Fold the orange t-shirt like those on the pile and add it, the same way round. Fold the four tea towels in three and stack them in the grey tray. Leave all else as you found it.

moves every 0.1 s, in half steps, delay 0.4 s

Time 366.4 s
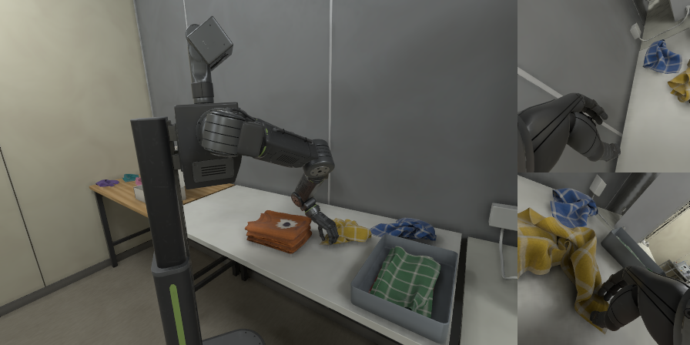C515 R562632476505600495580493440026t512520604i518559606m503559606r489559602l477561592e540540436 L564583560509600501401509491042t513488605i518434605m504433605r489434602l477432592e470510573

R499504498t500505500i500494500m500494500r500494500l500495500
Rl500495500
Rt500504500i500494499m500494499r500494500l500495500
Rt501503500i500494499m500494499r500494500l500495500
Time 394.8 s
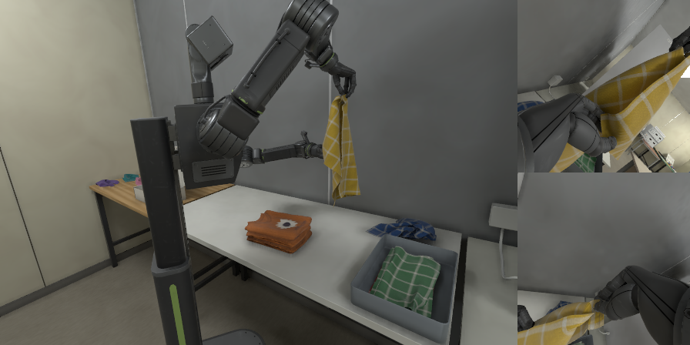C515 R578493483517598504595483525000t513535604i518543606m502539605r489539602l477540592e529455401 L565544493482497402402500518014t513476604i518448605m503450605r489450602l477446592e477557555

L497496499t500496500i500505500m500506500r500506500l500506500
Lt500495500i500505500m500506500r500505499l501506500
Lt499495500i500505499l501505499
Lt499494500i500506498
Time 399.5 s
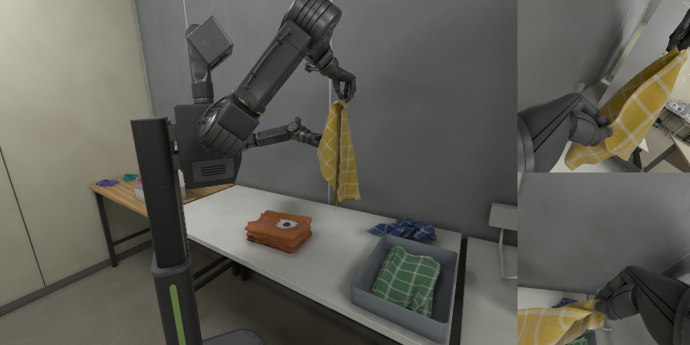C515 R577497481515599505596485524000t513535604i518543606m502539605r489539602l477540592e530456398 L562541508491537407400497509000t514462603i518456606m504462605r489462602l477460591e471540568

R495510489 L495468533539492498500
R495512489 L496468530539492498500
R495512489501502502500 L498466529539492498500
R495512489501502502500 L497464528539492498500
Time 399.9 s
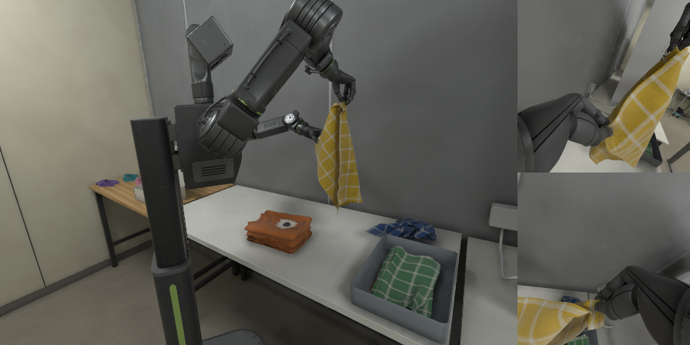C515 R576499480514599505596485523000t513535604i518543606m502539605r489539602l477540592e530456397 L562538514495554416400497504000t514462603i518456606m504462605r489462602l477460591e470533571

R495512489 L498462525539492498500
R495512489501502502500 L497462523539492498500
R495512489 L500460520538492496500
R496510491502500504500 L500458520538492496500
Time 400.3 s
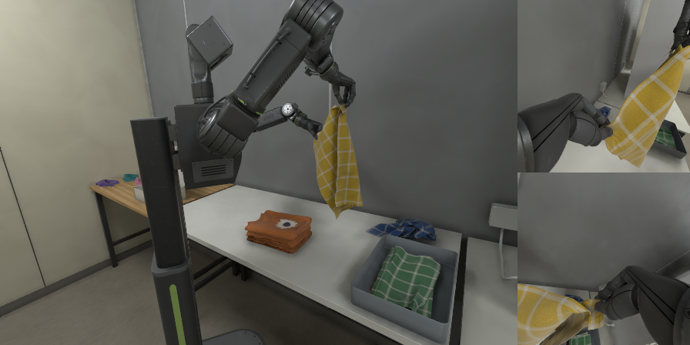C515 R576501479512599506596487523000t513535604i518543606m502539605r489539602l477540592e530456396 L561534520499571429400497498000t514462603i518456606m504462605r489462602l477460591e469526572

R496510491 L501458517536492497500
R494510492502500504500 L502458514536492497500e518454496
R493510490e502502499 L502460510534494498500e517446495
R495510489501502502500e503502497 L501460508534494498500e515442493
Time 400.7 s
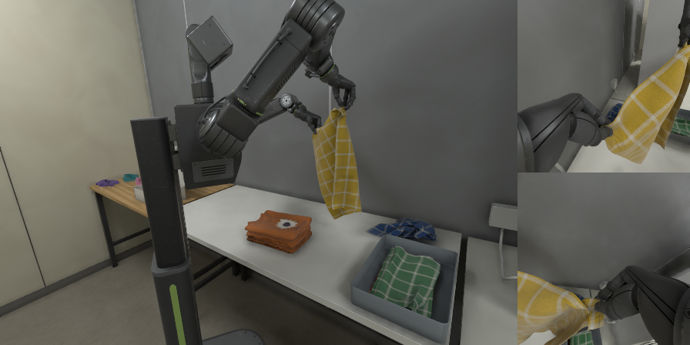C515 R575504477511599506597488522000t513535604i518543606m502539605r489539602l477540592e530457395 L562528525503585448400500493000t514462603i518456606m504462605r489462602l477460591e472519573

R495510489 L501460508532494499500e514440492
R496510491 L501460506532494499500e513442490
R496510491501500502500 L502462504530494498500e512442488
R497508493 L503464503528494499500e512448488
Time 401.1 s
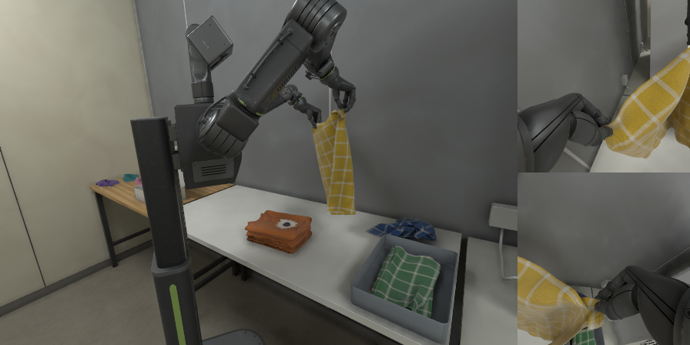C515 R575505476510599506597489522000t513535604i518543606m502539605r489539602l477540592e531457394 L562522528506593463401502490000t514462603i518456606m504463605r489462602l477460591e473514572

R497508493501502502500 L503466501526494499500e514454487
R495506494 L503468501523494498500e514460487
R495506494 L502472499523494498500e511460486
R495506494501500502500 L501474497521496497500e511464486
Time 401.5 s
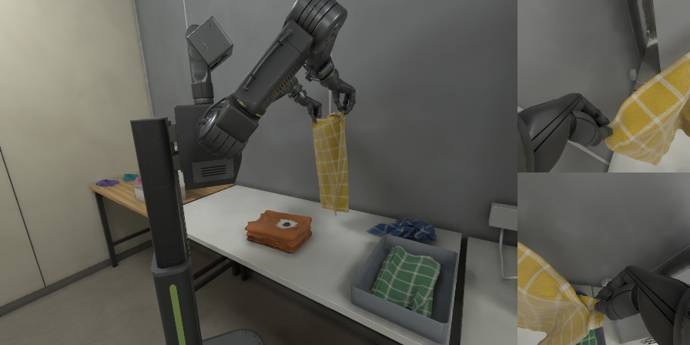C515 R574507475509599507597490521000t513535604i518543606m502539605r489539602l477540592e531458393 L563516530508598482401505487000t515462603i518456606m504463605r489462602l477460591e475502571

L503476497517496499500e510468487
R497504493 L502480495515498500500e508472488
L500486496
L499492498506498499500
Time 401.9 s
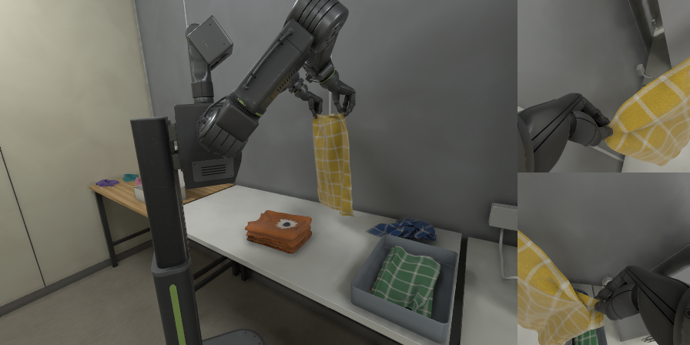C515 R574508475508599507597490520000t513535604i518543606m502539605r489539602l477540592e531458392 L564512531508599493401507485000t515462603i518456606m504463605r489462602l477460591e477497569

hold
hold
L497498497500500500500
hold
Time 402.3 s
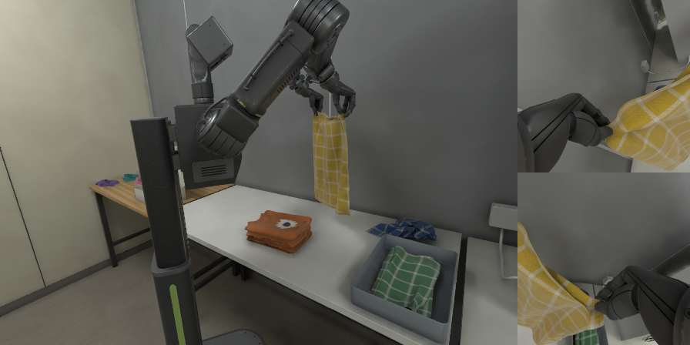C515 R574509474508599507598491520000t513535604i518543606m502539605r489539602l477540592e531458392 L564509531509600501402509484000t515462603i518456606m504463605r489462602l477460591e478492567

hold
hold
hold
hold
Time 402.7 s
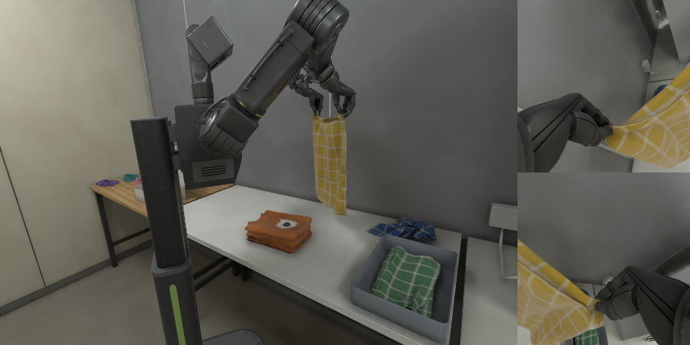C515 R574509474508599507598491520000t513535604i518543606m502539605r489539602l477540592e531458391 L564509531509600502402509483000t515462603i518456606m504463605r489462602l477460591e478492567

hold
hold
hold
hold
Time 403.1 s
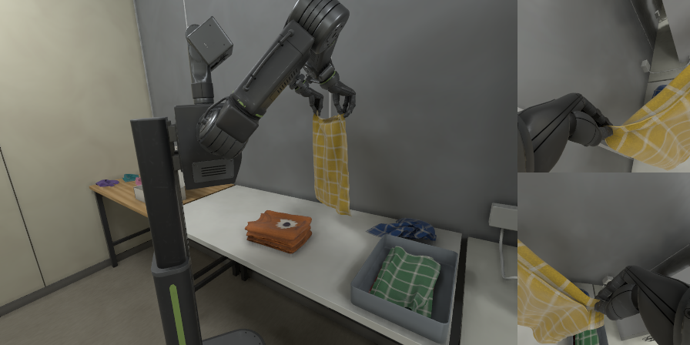C515 R574509474508599507598491520000t513535604i518543606m502539605r489539602l477540592e531458391 L564509531509600501402509483000t515462603i518456606m504463605r489462602l477460591e478492567

hold
hold
hold
hold
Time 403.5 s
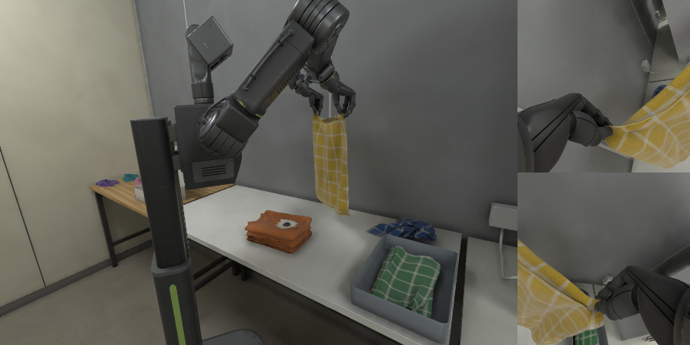C515 R574509474508599507598491520000t513535604i518543606m502539605r489539602l477540592e531458392 L564509531509600501402509483000t515462603i518456606m504463605r489462602l477460591e478492567

hold
hold
B500500497
B501500488
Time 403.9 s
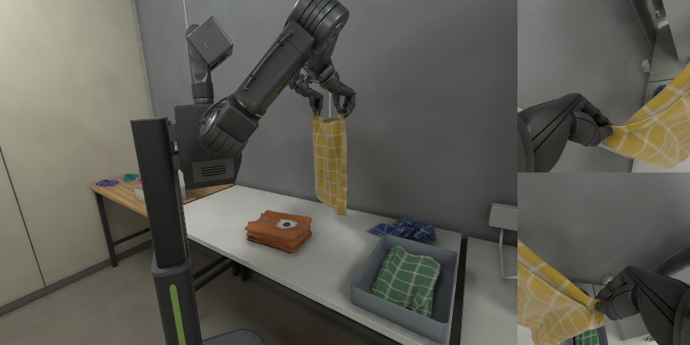C515 R574509474508599507598491520000t513535604i518543606m502539605r489539602l477540592e531458392 L564509531509600501402509483000t515462603i518456606m504463605r489462602l477460591e478492567

B501499476
B502499465
B503498454
Lt502475486 B504498444
